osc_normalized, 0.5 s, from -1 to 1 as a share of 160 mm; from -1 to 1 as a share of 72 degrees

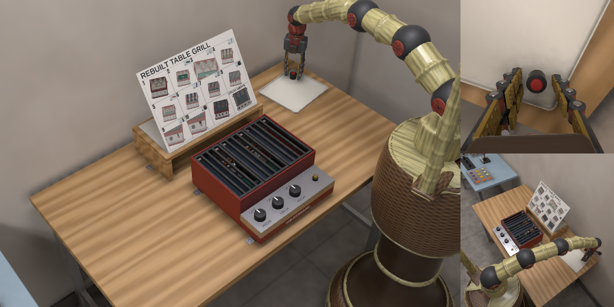R 796 -259 33, -1 1 -100, 92 39 -1, 44. Base. Camera -339 1401 1503, 48 -53 -70, -74 -67 0

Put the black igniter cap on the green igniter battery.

[0.003, -0.001, -0.002, 0.001, 0.001, 0.000, 0.71, 0.000, 0.000, 0.000]
